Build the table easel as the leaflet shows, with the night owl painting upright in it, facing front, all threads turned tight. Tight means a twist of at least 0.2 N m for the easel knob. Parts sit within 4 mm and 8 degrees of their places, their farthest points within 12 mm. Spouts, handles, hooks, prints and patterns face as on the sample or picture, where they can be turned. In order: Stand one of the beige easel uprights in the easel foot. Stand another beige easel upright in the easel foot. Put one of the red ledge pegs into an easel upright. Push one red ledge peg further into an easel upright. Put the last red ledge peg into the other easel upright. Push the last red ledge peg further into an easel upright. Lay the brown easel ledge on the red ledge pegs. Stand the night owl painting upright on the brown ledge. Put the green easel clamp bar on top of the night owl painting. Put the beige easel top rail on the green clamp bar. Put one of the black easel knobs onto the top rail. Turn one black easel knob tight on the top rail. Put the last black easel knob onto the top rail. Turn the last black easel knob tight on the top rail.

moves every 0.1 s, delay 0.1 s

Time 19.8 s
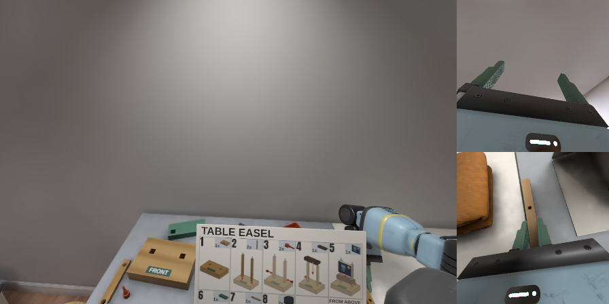C527 R601664332493570429400500509017e610591302 L359471352475502597409533476110e382533255

hold
R500495500
R500488500
R498477502500500499500
R494466504500500498500e511480500
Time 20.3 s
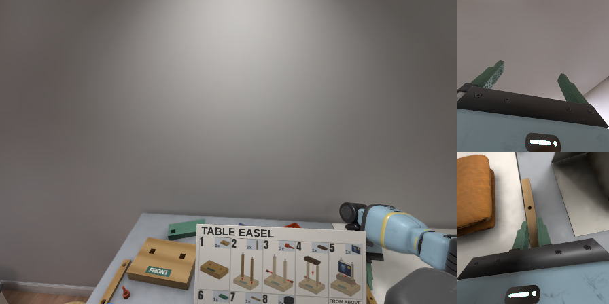C527 R601661332494570429400500509017e612589302 L359471352475502597409533476110e382533254

R487457511502500494500e509475504
R481455517505500489500e504475509
R478459519508500484500e499479511
R479464519510501480500e495482513
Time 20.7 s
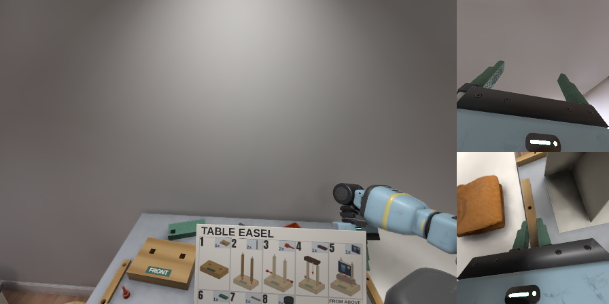C527 R594643338503575433401512509017e615580303 L359471352475502597409533476110e382533255

R480468519511502479500e492481516
R481472518512502480500e490478518
R481473518512503480500e487475519
R479471519515505479500e484473520
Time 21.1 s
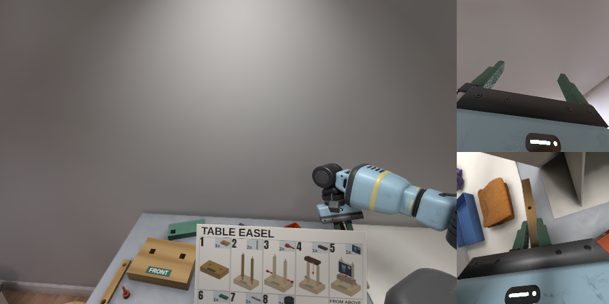C527 R586630346526580446409539516017e612571310 L359471352475502597409533476110e382533254

R477470521518506478500e480471521
R475470521520507478500e477471521
R474471521522509479500e474471520
R473475520523510480500e470474519
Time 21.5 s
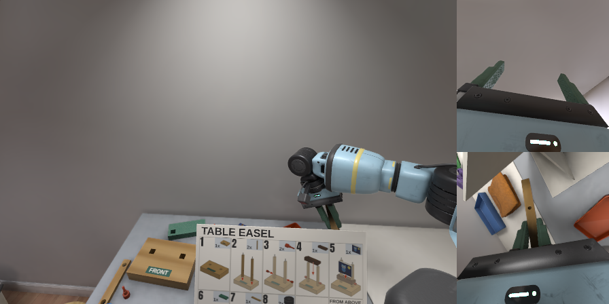C527 R576617355548581465428559537017e604559318 L359471352475502597409533476110e382533254

R472478520524512482500e468476518
R471483518525513485500e466477516
R471488516525515487500e464476514
R471492515525517489500e460475512
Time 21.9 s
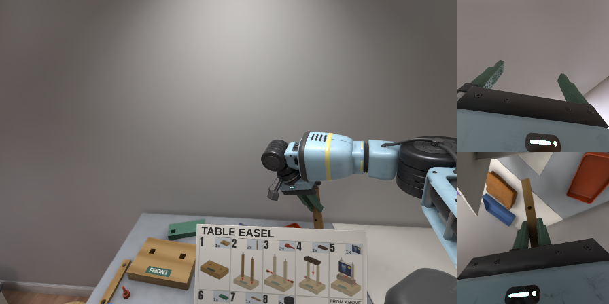C527 R564608363563576484453555569017e591549326 L359472352475502597409533476110e382533255

R471499512525518490500e460485511
R470504511525520492500e463497510
R470509509523521494500
R472515507521522496500
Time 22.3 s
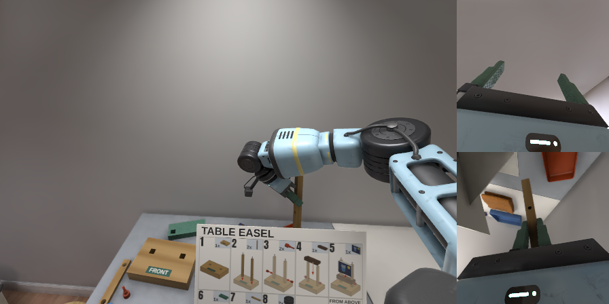C527 R551608368570571491483529594017e574542331 L359472352475502597409533476110e382533254

R472518505520523497500
R477518503516519498500
R484514502510513499500
R492508501506507500500
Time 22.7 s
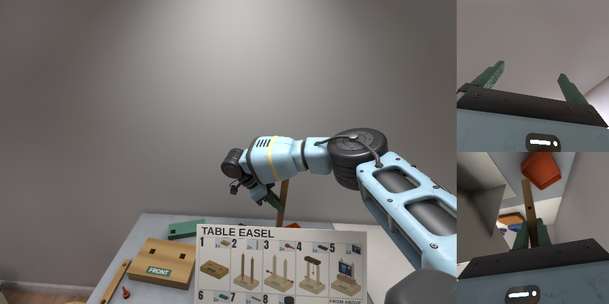C527 R540615370571570489513503599017e561548334 L359471352475502597409533476110e382533254

R497503500502503501500
hold
R501500500500500500500
hold
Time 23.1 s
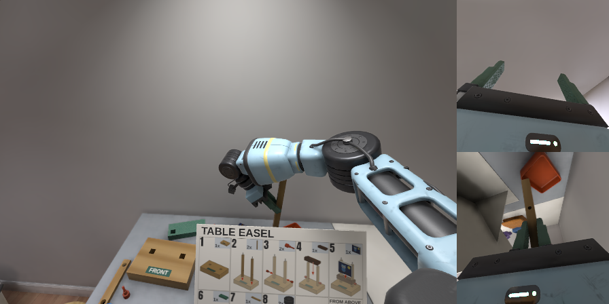C527 R539617370569571488517500598017e558550334 L359471352475502597409533476110e382533254

B500502500
B501505500
B502508500
B503512500
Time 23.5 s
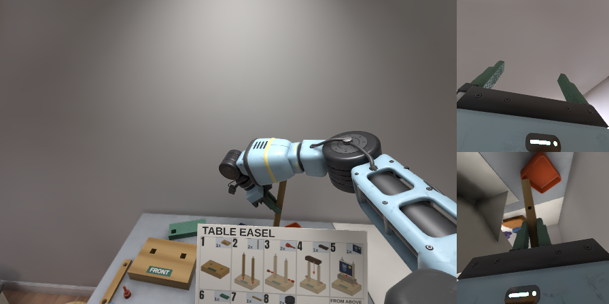C527 R539617370570571488517500599017e559550334 L359471352475502597409533476110e382533254

B504517500
B505521500
B506524500
B507526500
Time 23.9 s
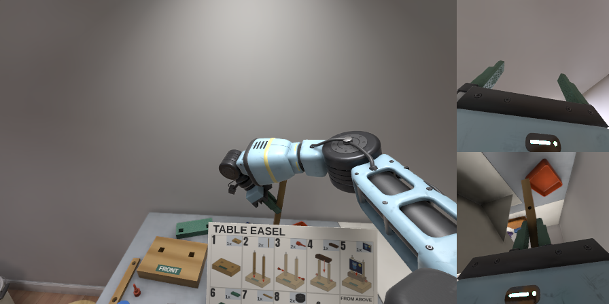C527 R539617370570571488517500599017e560550334 L359471352475502597409533476110e383533255

B508529501
B508532501
B508534500
B509536500
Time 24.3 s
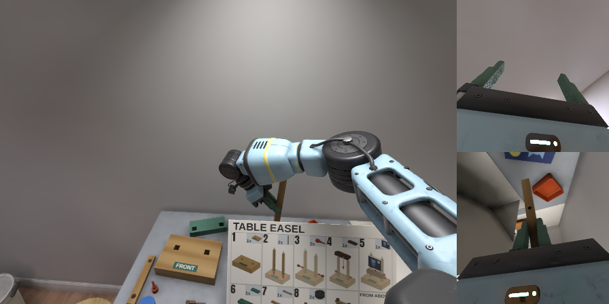C527 R539617370570571488517500599017e560550334 L359471352475502597409533476110e384533255

B510537500
R499500500 B510538500
B509539500
B509539501
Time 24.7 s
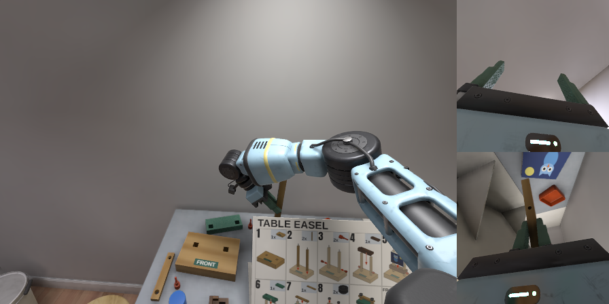C527 R539617370570571488517500599017e561550334 L359471352475502597409533476110e384533255

B510538501
B510537500
B509536500
B508535500
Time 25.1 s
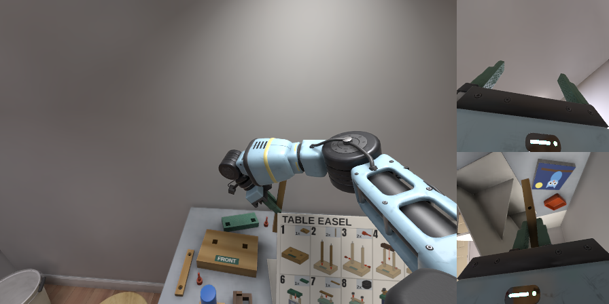C527 R539617370570571488517500599017e561550334 L359471352475502597409533476110e384533255

B508532500
B508530500
B507527500
B506524500
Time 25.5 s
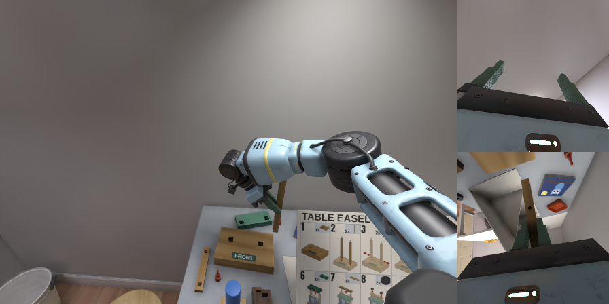C527 R539617370570571488517500599017e560550334 L359471352475502597409533476110e384533255

B505521501
B504517501
B503513500
B502509500
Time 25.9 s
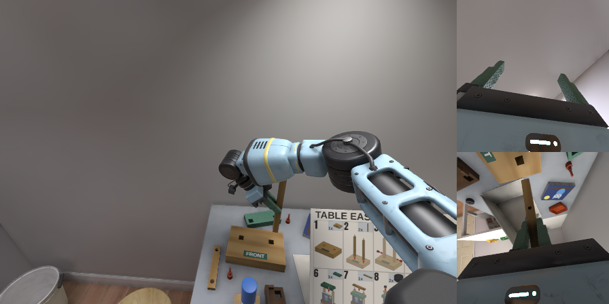C527 R539617370570571488517500599017e560550334 L359471352475502597409533476110e383533255

B502505500
hold
hold
hold
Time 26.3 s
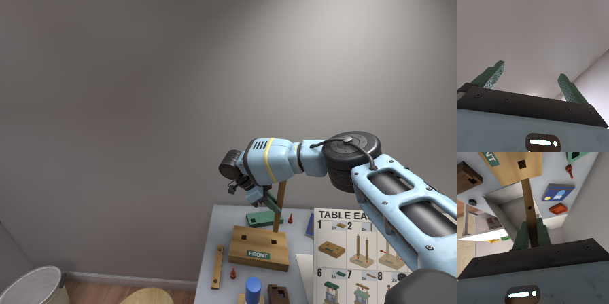C527 R539617370570571488517500599017e559550334 L359471352475502597409533476110e382533254

hold
hold
hold
hold
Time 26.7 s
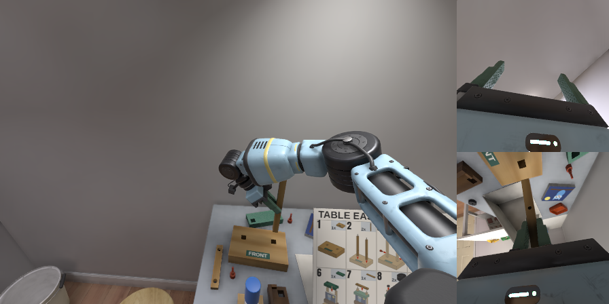C527 R539617370570571488517500599017e559550334 L359471352475502597409533476110e382533255

hold
hold
R500510499
R500521498
R500526498
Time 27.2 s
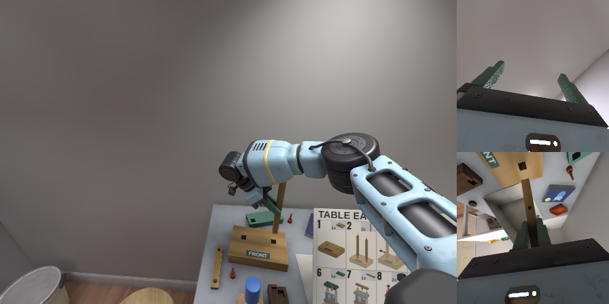C527 R539620370570571488517500599017e558551334 L359471352475502597409533476110e382533255

R500523499500501500500
R500514499
R500505499
hold
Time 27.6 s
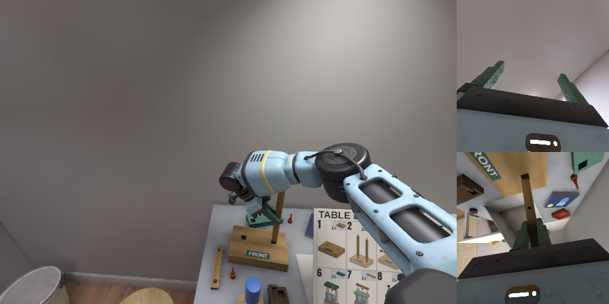C527 R539628369570571487518500598017e557556334 L359471352475502597409533476110e382533254

hold
hold
R500503500500499500500
R500506500
R500508500500498500500
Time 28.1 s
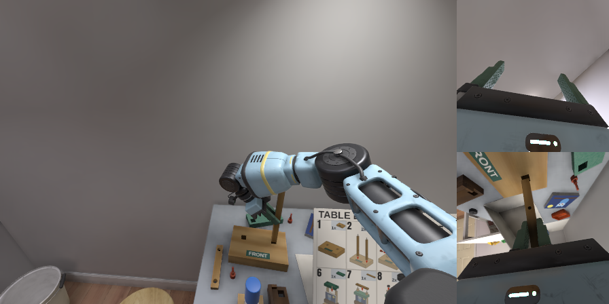C527 R539629369570571488517500599017e557557334 L359471352475502597409533476110e382533254

R500508501
R500507501
R500506500
R500505499
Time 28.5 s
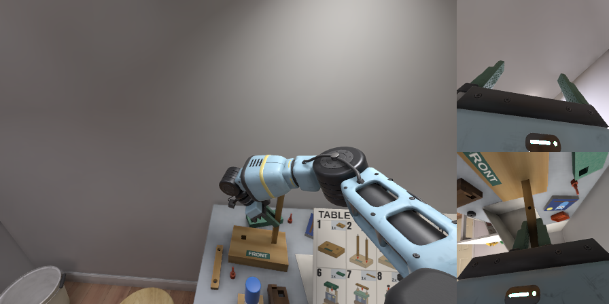C527 R539632369570571489516500599017e556559334 L359471352475502597409533476110e382533254

R500504500
hold
hold
hold
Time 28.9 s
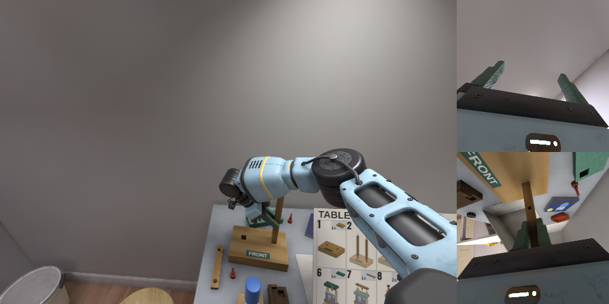C527 R539633369570571489516500599017e556559334 L359471352475502597409533476110e382533254

R500503500
R500506500
R500509500
R500511500
R500512500
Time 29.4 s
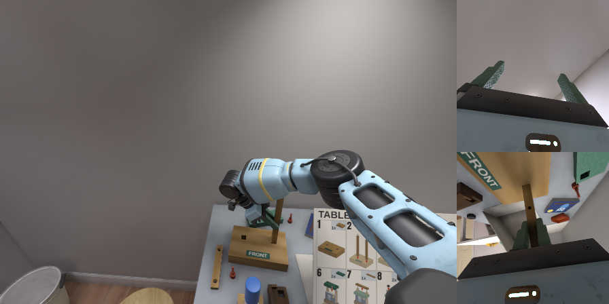C527 R539635369570570489516500599017e555561334 L359471352475502597409533476110e382533255

R500513500e496504500
R500513500e496504499
R500512500
R500513500
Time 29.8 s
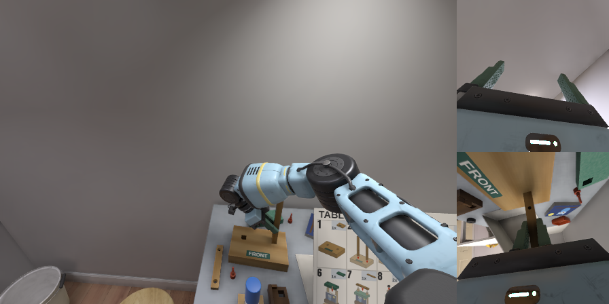C527 R539639369570570489516500599017e553563334 L359471352475502597409533476110e382533255

R501515500
hold
hold
R501516500
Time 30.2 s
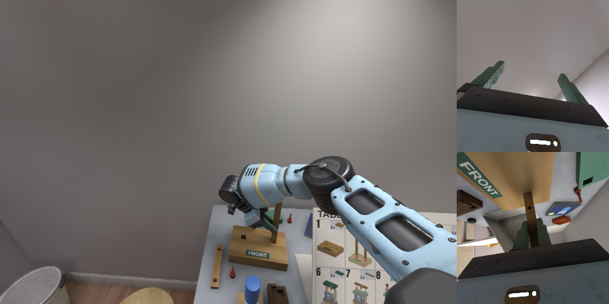C527 R539640371571570488516500599017e552564335 L359472353475502597409533476110e382533256

hold
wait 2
R501509500
R501503500
R501501500
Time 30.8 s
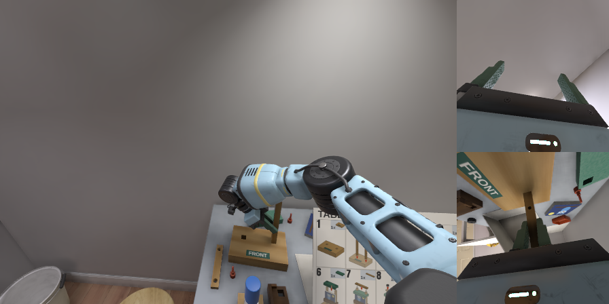C527 R539639370571570488516500599017e552564334 L359472352475502597409533476110e382533255

hold
hold
hold
R500501500500500500519
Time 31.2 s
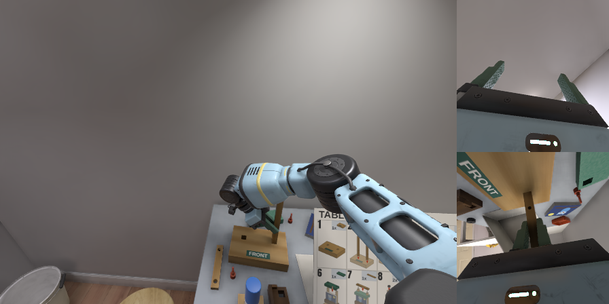C527 R539639369570571489516500599017e554563334 L359471352475502597409533476110e382532254

hold
hold
hold
hold
hold
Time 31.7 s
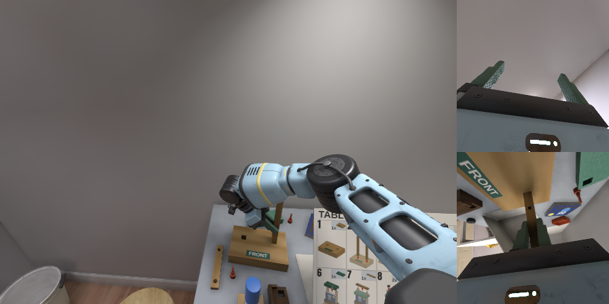C527 R539639369570571489516500599019e554563334 L359471352475502597409533476110e382533254

hold
hold
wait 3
R496497500
R492492501
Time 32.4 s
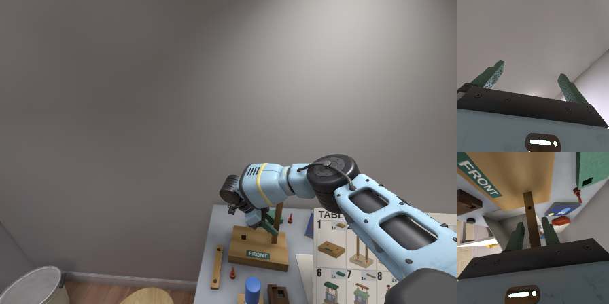C527 R539639369570571489516500599036e554563334 L359471352475502597409533476110e382533254

R484481500498498501500
R478471497495496502500
R476461490489491505500e496477501
R479456482482486507500e501468500
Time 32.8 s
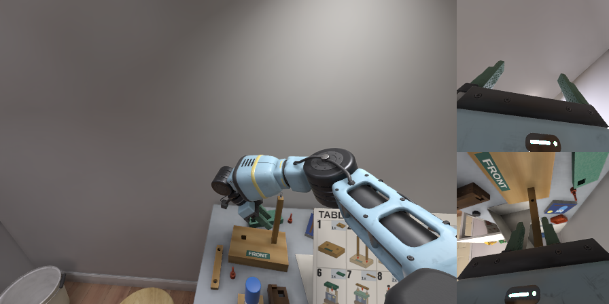C527 R531629368569572488511505599036e551559334 L359471352475502597409533476110e382533254

R485457476478482508500e507466499
R491465472477480508500e510468498
R498474471477478508500e515473498
R503481470477478509500e520482498
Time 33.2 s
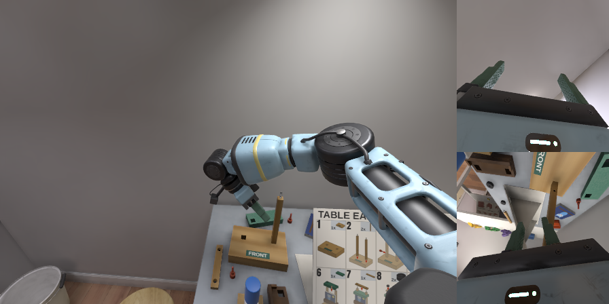C527 R525613358564575484482535592036e554546334 L359471352475502597409533476110e382533255

R510491469477478508500e525492498
R515498469477477508500e525493497
R521507468478476507500e525494497
R524512468478476507504e528499496
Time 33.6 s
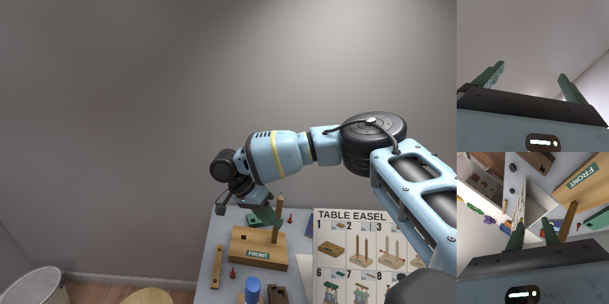C527 R530609345561577480448558563036e563540332 L359471352475502597409533476110e382533254

R529519467478476507500e531509496
R533523469479476507500e533513495
R537529468479476505500e531517495
R539531469479475505500e531518493
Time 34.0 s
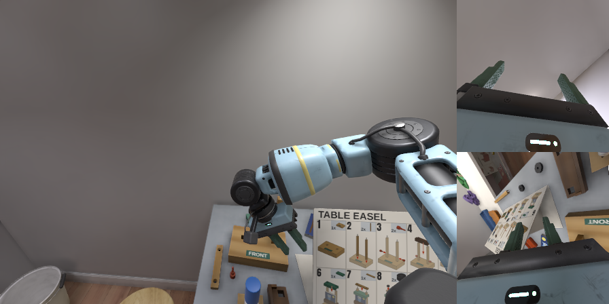C527 R543618331561576478426565520040e577542330 L359471352475502597409533476110e382533254

R542532469479475504500e532518491
R545534470480475504500e530519489
R546536470479475503500e528520489
R547535472479475502500e529524486
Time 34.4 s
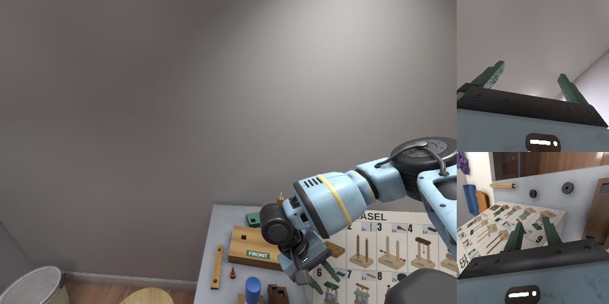C527 R562632318565573479424559472040e590550327 L359471352475502597409533476110e382533254

R548535473479475501500e531529482
R548533474479475500500e531529479
R549530475479475499500e529527477
R549527477478476498500e527523476
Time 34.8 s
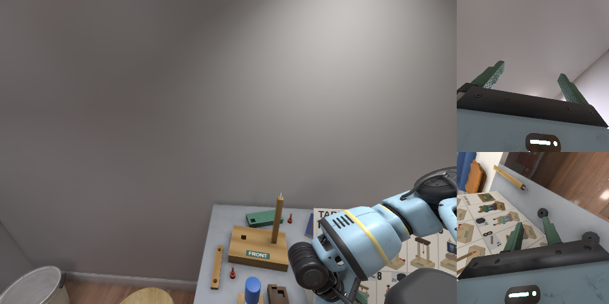C527 R582647306572567482443542430040e603561319 L359471352475502597409533476110e382533254

R547522479478476498500e523518477
R546518481478477497500e522514477
R546512481479479495500e523511475
R545505483481482495500e523504474
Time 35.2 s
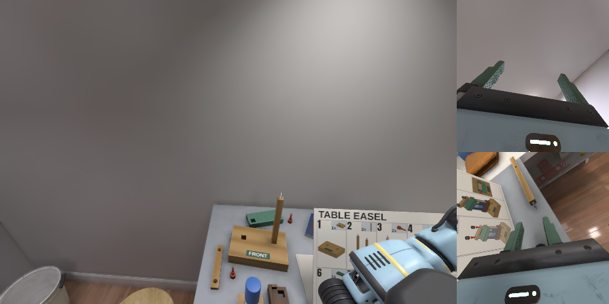C527 R603656297580559487473516405040e614569309 L359471352475502597409533476110e382533254

R536501487487487497500e519498478
R525499491493493498500e514497483
R512498496497497499500
R503499499
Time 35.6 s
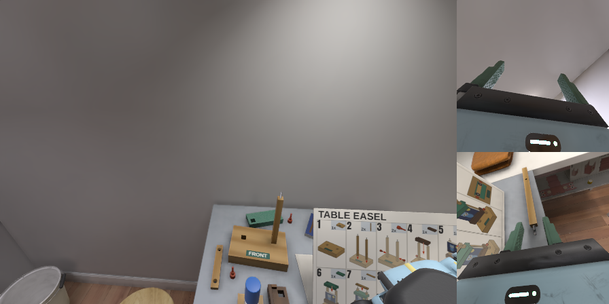C527 R617656292584553491490500401040e622570300 L359471352475502597409533476110e382533255

hold
hold
hold
R504504500
R508508500
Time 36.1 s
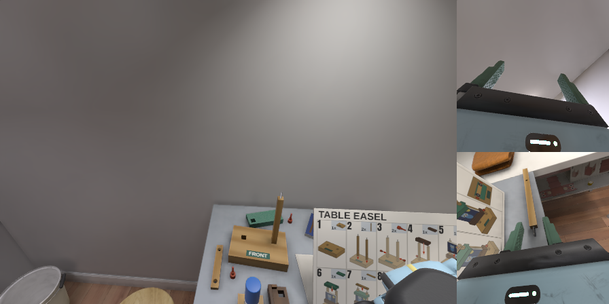C527 R617656292584553491490500401040e622569299 L359471352475502597409533476110e382533254

R512511501
R514513501500499500500e503503495
R515512500
R513509499
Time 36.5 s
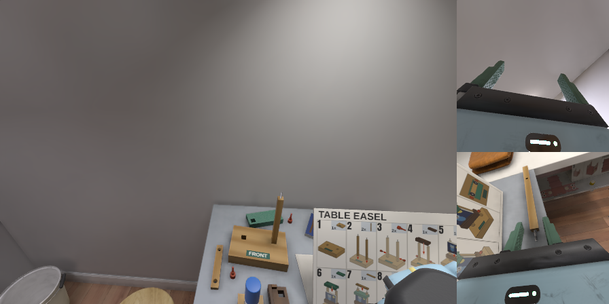C527 R622661292585553492490500400040e623570298 L359471352475502597409533476110e382533254

R509506499
R507504499
hold
hold
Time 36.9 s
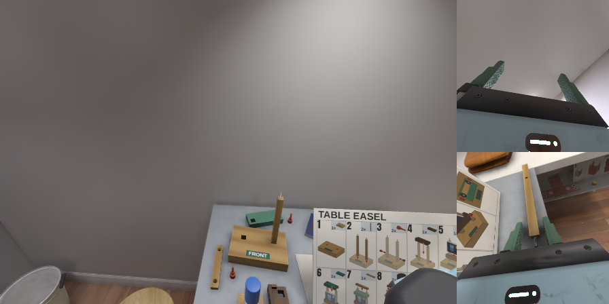C527 R626664292585553492491500400040e624571297 L359471352475502597409533476110e382533254

R500500500
hold
R500500500501500500460
hold
hold
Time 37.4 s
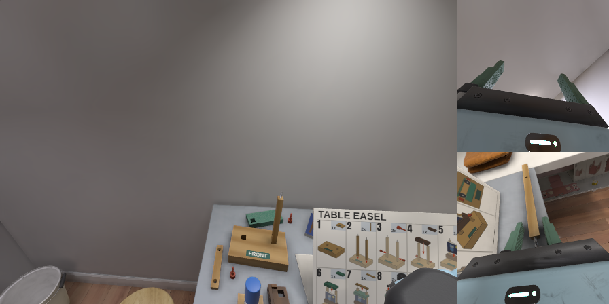C527 R627664292585553492491500400031e624571297 L359471352475502597409533476110e382533254

hold
hold
hold
R500495500
R500489500
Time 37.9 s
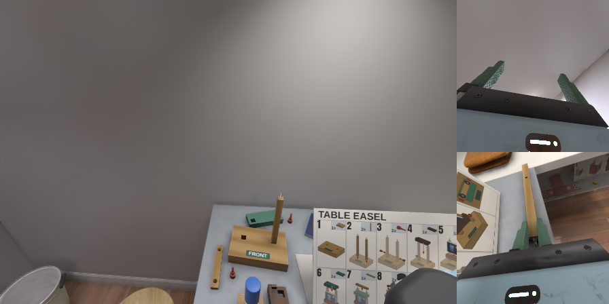C527 R627664292585553493491501400017e624571297 L359471352475502597409533476110e382533254

R499479500501502500500
R497472502503505500500
R491471505509511499500
R486474508514517499500
